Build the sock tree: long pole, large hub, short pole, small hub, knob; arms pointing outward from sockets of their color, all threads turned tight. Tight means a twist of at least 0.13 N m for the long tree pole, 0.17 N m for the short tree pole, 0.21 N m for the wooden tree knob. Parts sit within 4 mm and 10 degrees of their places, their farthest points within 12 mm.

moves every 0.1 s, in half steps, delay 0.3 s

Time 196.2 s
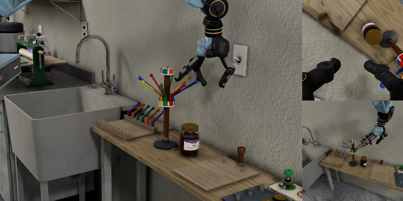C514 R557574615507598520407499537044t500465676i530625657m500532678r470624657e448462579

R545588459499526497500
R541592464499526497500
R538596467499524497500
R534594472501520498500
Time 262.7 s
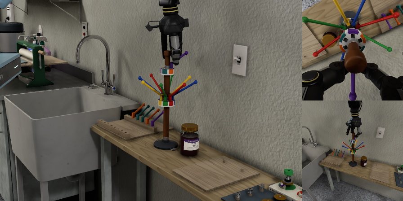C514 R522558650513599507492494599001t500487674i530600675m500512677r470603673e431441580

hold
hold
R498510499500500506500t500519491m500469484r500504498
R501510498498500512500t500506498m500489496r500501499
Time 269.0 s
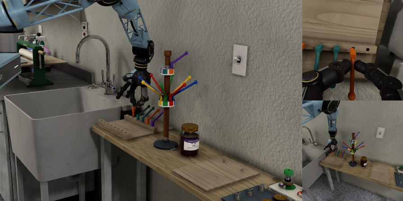C514 R482622722489599506436488576002t500486675i530613667m500511677r470613666e457488629

R519408449500518500500i500492504r500492505
R519408449500524500500
R520410448500530500500
R522412446500536500500i500496501r500499500
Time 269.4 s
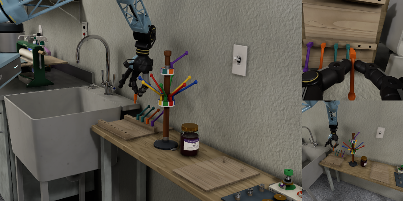C514 R485604713490599507439488578002t500486675i530603672m500511677r470604672e454474618

R525412445498538499500
R527412444499540497500e460438457
R530416443499542497500r500498500e458442459
R531418439500544500500
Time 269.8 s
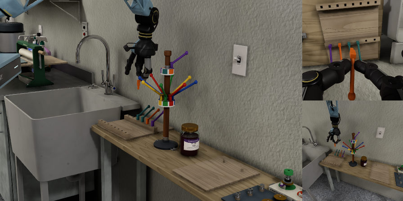C514 R489584702492599509457488590002t500486675i530597675m500511677r470598676e447458607

R533420440498544499500r500497501
R536420439499544497500
R538424439499546497500
R542428434498546499500
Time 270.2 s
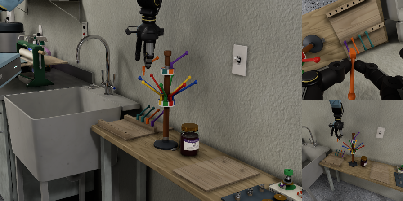C514 R495566690497599511487489599002t500486675i530594676m500511677r470596676e437445599

R546432434496546499500
R549434433496544499500
R550440429498544499500
R553446426499542497500
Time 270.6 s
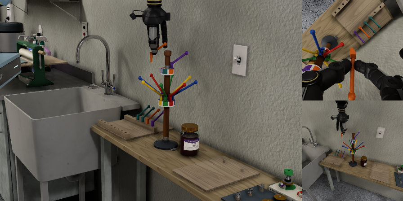C514 R503550676502599510521490597002t500486675i530594676m500511677r470595676e427435594

R555458422496540499500
R555470420496538499500e501502485
R550494423498532499500
R541516426498528499500
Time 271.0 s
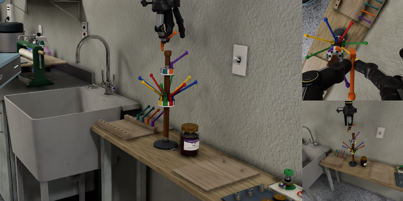C514 R514537661506600507551490585002t500486675i530594676m500511677r470595676e422431592

R524542443498524499500
R507560458496520499500
R494566470498514499500
R485558482
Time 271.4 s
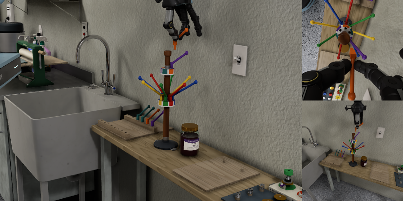C514 R525534644508600504571492570002t500486675i530594676m500511677r470595676e423432589

R485542490501502498500
R490526498
R496512500
hold
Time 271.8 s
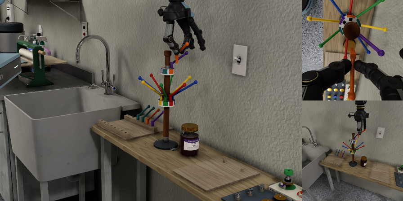C514 R525547637508600502578492562002t500486675i530594676m500511677r470595676e425433588

hold
hold
R491498512501500498500
R483500522501500496500
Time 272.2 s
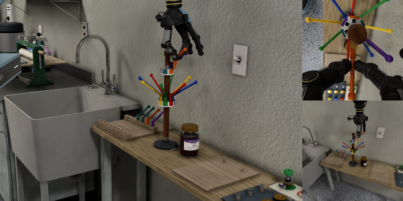C514 R524551637509600502578492562002t500486675i530594676m500511677r470595676e425433588

R478500524501500496500
R482502521501500496500
R488504515
R492506510
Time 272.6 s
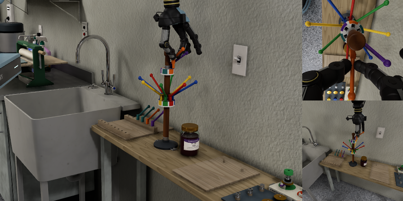C514 R521551640511599503578490561002t500486675i530594676m500511677r470595676e423432589

R499510504
R500512500
R500512500
R497512501
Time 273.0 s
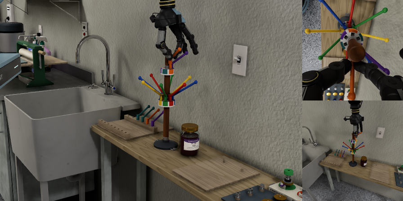C514 R519552643512599503578489561002t500486675i530594676m500511677r470595676e421431590

hold
hold
hold
R499512504497500497500t500523488m500464479
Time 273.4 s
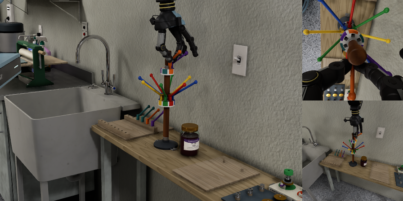C514 R519554643512599503578489561002t500487674i530594676m500511677r470595676e422431590

R496520505496500494500t500524487m500462477
R496520505497500497500
R497514503498500499500
R499510502
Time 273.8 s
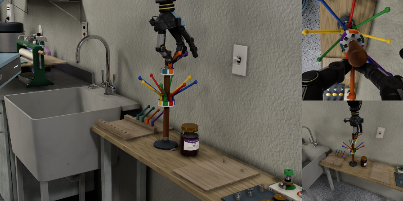C514 R519556643513599502578488561001t500487674i530594676m500511677r470595676e422431591

hold
hold
R499508504e506504496
R498510506
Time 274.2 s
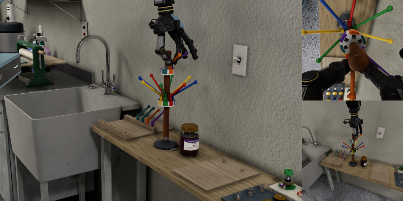C514 R519557643515599501578488561001t500487674i530594676m500512677r470595676e422431592

R497512503
R499514504
hold
hold
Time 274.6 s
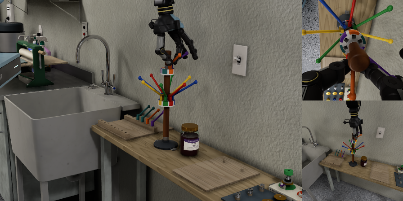C514 R519558643515599501578488561001t500487674i530594676m500512677r470595676e423432592

hold
R497510503501498503500t500512495m500479491
Rt500499500m500499500
R499508504503500503500m500500501
Rt500499500m500500499
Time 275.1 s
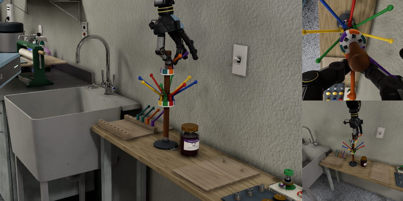C514 R519558643515599501578488561001t500488674i530594676m500512677r470595676e423432592

R499506502503500503500m500500499
R500500500t500499500i500502499m500501499r500502499
R500486496t500499500
R500466494t500498500
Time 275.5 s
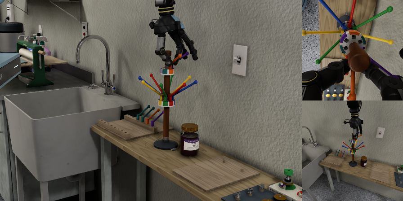C514 R519558643513599503578488561005t500486674i530594676m500514678r470595676e424432591

R502444490499492502500
R502434490499486502500i500511495m500501500r500511494
R495438502499482504500t500498501i500519490m500502501r500519489
R479448522499480504500i500517490r500520488
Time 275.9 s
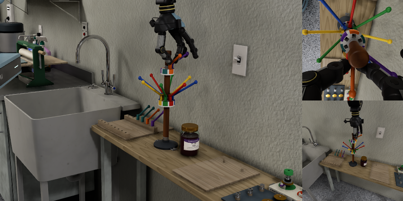C514 R519555642512599503578488561007t500485674i530596675m500515677r470596675e422431589

R465470549498476506500t500498502i500516489r500517488
R456490567496472505500t500498501i500512491r500511492
R455518579496466505500i500510492r500508494e515510518
R456538584495460507500
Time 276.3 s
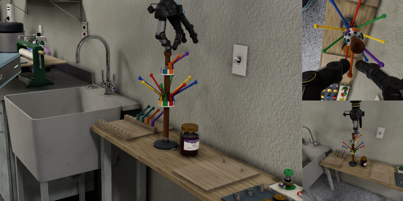C514 R517542643510599504570490571010t500483675i530611667m500516678r470612667e418428588

R460556583495456507500
R467564584495456507500i500503497
R472570579493456506500i500505496
R476574574494454504500
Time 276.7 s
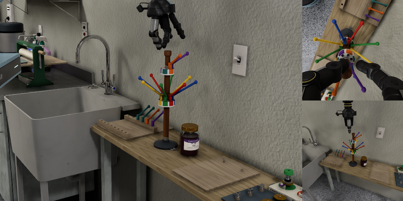C514 R508544659505600503550495586012t500481676i530622659m500516678r470624657e420430592

R480580571494452504500i500503497
R481582568492454504500r500500499
R482584566493456502500e550562549
R482586564493456502500r500501499
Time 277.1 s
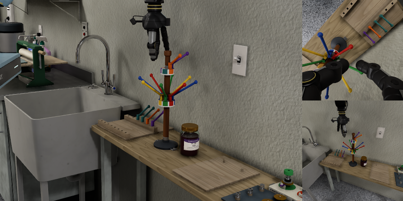C514 R501559676500600499518501598012t500481676i530624657m500516678r470624657e431439600

R484586560494458500500r500505496
R484590560494460500500r500505496
R482590559494462500500r500503497
R482590555496464499500
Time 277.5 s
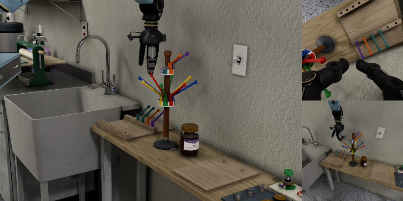C514 R497577690498600493484506599012t500481676i530625657m500516678r470621661e442452611

R482590553496470499500
R480590552496478499500r500503497e518564556
R477590551499488497500e515562552
R476586547
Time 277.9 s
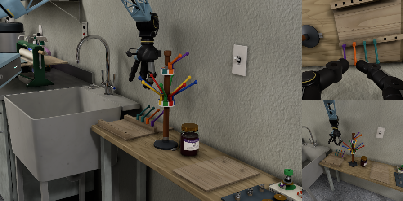C514 R494597703500599489456510589012t500481676i530625657m500516678r470623658e448466624

R478568535
R485548524r500503497
R490530515
R493518508
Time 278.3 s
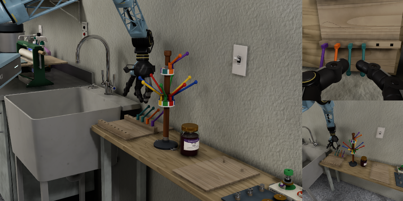C514 R490616713502599487447513584012t500481676i530625657m500516678r470623659e452480637

R496510505
hold
hold
hold
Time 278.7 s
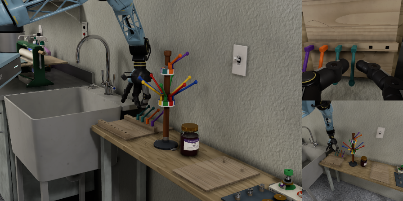C514 R487624718503599487448513584012t500481676i530625657m500516678r470622659e452485642

R501512496
R502526494501502503500
R502532494
R503528497
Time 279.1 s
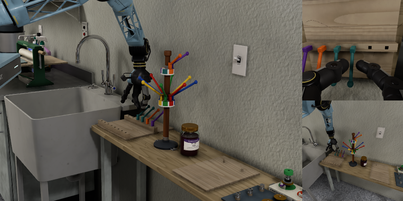C514 R487625718503599487448512584012t500481676i530625657m500516678r470622659e452485642

R501516498
hold
hold
hold
